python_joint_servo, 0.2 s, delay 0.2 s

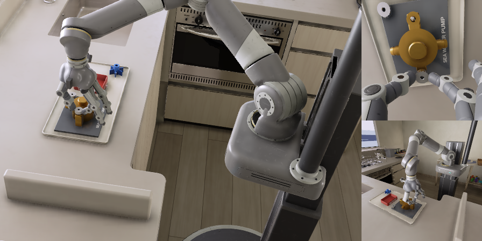R joints 35 60 63 87 -79 81 -165, 675 39 90, 0 0 -100, -100 0 0, 22, tips 0 -23 175, 30 94 177, 0 22 178, -30 95 176. Torso joints 846. Camera 110 1155 1150, 15 -74 -66, -95 -29 11
arm.servo_j([0.609, 1.042, 1.097, 1.526, -1.371, 1.406, -2.876])
arm.gripper.move(0.022)
arm.move_thumb(0.000, -0.023, 0.175)
arm.move_index(0.030, 0.094, 0.177)
arm.move_middle(0.000, 0.022, 0.178)
arm.move_ring(-0.030, 0.095, 0.176)
torso.move(0.846)

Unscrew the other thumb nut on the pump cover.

arm.servo_j([0.510, 0.900, 0.889, 1.525, -1.112, 1.278, -2.553])
arm.gripper.move(0.027)
arm.move_thumb(0.000, -0.027, 0.175)
arm.move_middle(0.000, 0.024, 0.177)
